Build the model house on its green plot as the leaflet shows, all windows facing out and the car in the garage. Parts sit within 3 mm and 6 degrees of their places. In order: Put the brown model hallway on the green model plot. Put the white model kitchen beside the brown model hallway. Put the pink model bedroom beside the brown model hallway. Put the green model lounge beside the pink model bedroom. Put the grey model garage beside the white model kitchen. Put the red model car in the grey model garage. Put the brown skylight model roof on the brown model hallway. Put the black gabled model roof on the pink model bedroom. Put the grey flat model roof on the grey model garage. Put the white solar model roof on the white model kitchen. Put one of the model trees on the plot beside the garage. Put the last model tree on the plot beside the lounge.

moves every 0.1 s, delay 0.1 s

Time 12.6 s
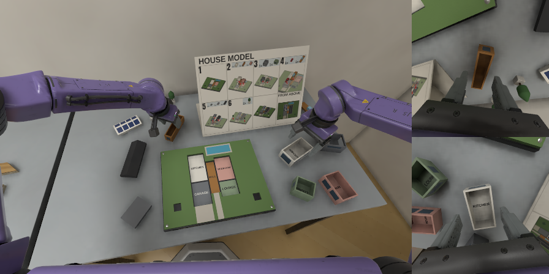C555 R580643341500600500444500583078e622566271 L463647368511595530406500534050e405555299 E499555

hold
hold
L501504502
L502510504
L503519507
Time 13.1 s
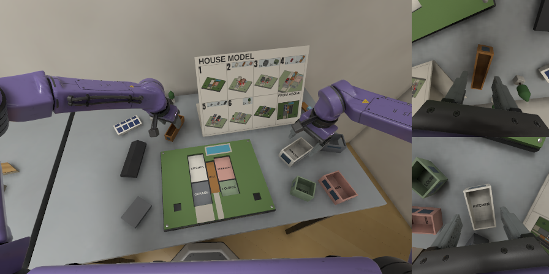C555 R580643341500600500444500583078e622566272 L463648368511595530406500534050e405555299 E499555

L503525509
L503525508
L502520507e506516506
L502512504
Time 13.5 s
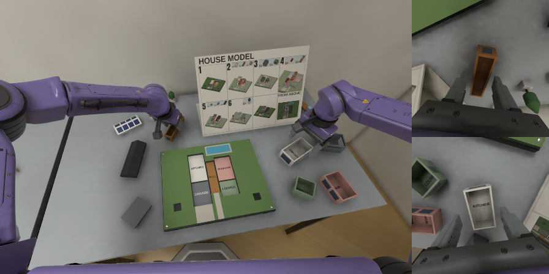C555 R580643341500600500444500583078e622566271 L464655371511595530406500534050e408559302 E499555

L501505502
hold
L500500500500500500475
hold
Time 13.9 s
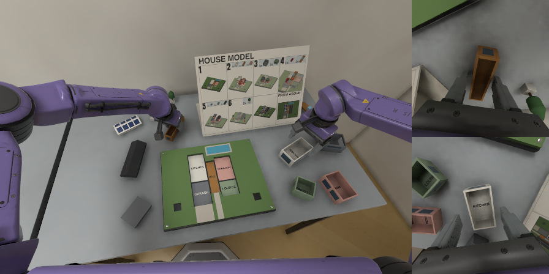C555 R580643341500600500444500583078e622566271 L464657372511595530406500534050e409562303 E499555

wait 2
L500499500
L500496499
L502492497500499500490
L506483491500498500500
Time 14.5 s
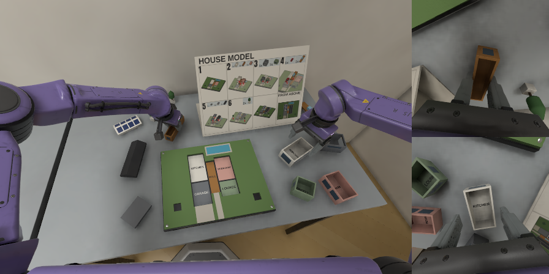C555 R580643341500600500444500583078e622566271 L464657372511595530406500534031e409561303 E499555

L512476483500495500500
L520470471500492499500
L528469461500489499500e509464491
L534474451500487498500e514464491
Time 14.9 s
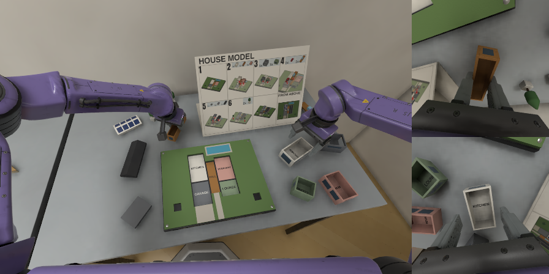C555 R580643341500600500444500583078e622566271 L469649366510595531404500529031e410555301 E499555

L538481446499486497500e521466493
L540490442498485497500e528469494
L541495441498484497500e535472495
L541500440498484499500e544475495
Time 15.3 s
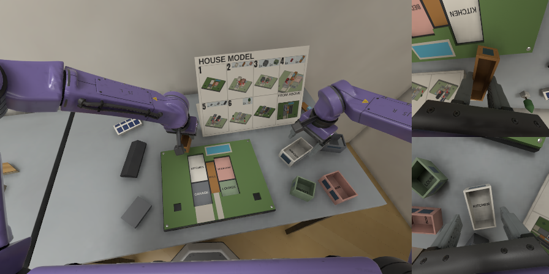C555 R580643341500600500444500583078e622566272 L481643349507595532401503513031e415544299 E499555

L540503440499483500500e552477494
L539506442500484502500e558481493
L536510445500484503500e561487492
L530513454500486503500e554494493
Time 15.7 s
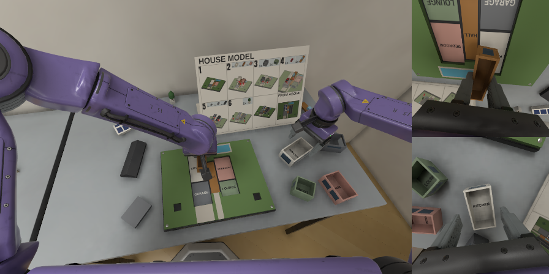C555 R580643341500600500444500583078e622566272 L494644330501595532400503495031e431536297 E499555

L523515464500489502500
L515513477500493501500
L508510487
L503506495
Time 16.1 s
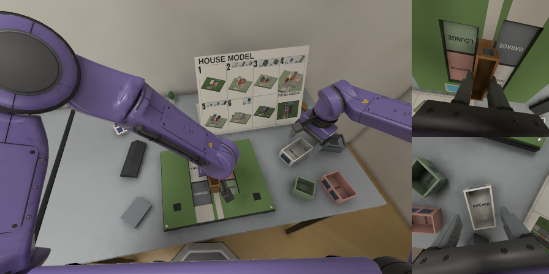C555 R580643341500600500444500583078e622566272 L501649319495595532401500483031e447534295 E499555

hold
hold
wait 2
L500501499500500501500
L500502499
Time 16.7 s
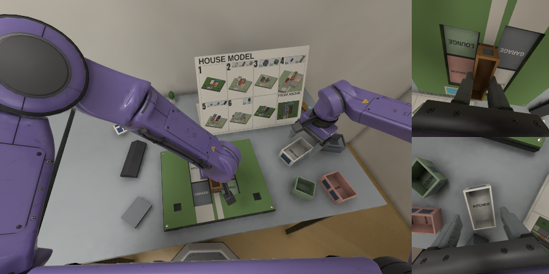C555 R580643341500600500444500583078e622566271 L502650318495595532402500483031e449535295 E499555

L500503499
L499503499
L499504500
L499505500
